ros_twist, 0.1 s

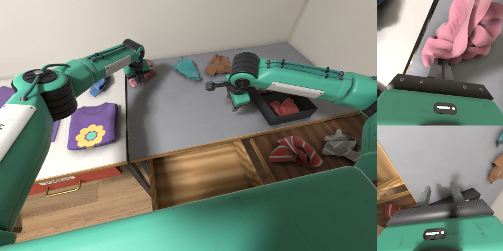R 528 -278 904, 30 -17 -94, 95 5 30, 50. L 848 92 817, 30 10 -95, 32 -95 0, 12. Base. Head -12 54. Camera 126 -17 1368, 57 -12 -81, -21 -98 0

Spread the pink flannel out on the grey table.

right_twist: {linear: {x: 0.000, y: 0.000, z: 0.000}, angular: {x: 0.00, y: 0.00, z: 0.00}}
right_gripper: {position: 0.050}
left_twist: {linear: {x: 0.000, y: 0.000, z: 0.000}, angular: {x: 0.03, y: -0.01, z: 0.01}}
left_gripper: {position: 0.009}
cmd_vel: {linear: {x: 0.000, y: 0.000}, angular: {z: 0.00}}
head: {pan: 0.00, tilt: 0.00}
